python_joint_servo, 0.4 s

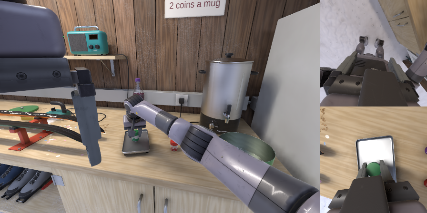R joints 81 16 -56 39 -135 81 -143, 700 -279 55, 41 -14 -90, -35 -94 -2, 36. L joints 144 8 -92 86 -36 98 -99, 279 -7 324, 0 0 -100, 0 -100 0, 94. Torso joints 353. Camera 136 -52 418, 78 -52 -34, -56 -83 0
right.servo_j([1.408, 0.279, -0.981, 0.675, -2.356, 1.407, -2.490])
right.gripper.move(0.036)
left.servo_j([2.519, 0.132, -1.608, 1.493, -0.635, 1.716, -1.723])
left.gripper.move(0.094)
torso.move(0.353)

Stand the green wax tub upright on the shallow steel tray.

right.servo_j([1.406, 0.276, -0.983, 0.665, -2.355, 1.397, -2.493])
right.gripper.move(0.031)
